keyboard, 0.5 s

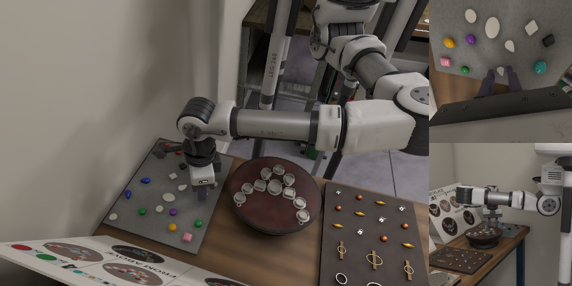R -28 558 397, 0 100 0, -16 0 99, 27. Camera 590, 1 71 71, 100 -1 0

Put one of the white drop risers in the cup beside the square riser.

> f7 x15
